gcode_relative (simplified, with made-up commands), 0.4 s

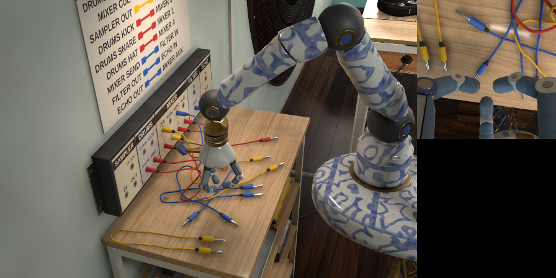R 451 210 107, 0 0 -100, -32 -95 0, 20, tips 0 -18 133, 15 9 133, -16 9 133. Base. Camera 90 1079 896, 33 -76 -56, -93 -37 -5

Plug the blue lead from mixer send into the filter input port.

G91 G1 X-0.2 Y0.3 Z-1.4 A0.0 B0.0 C-1.5 S19.6
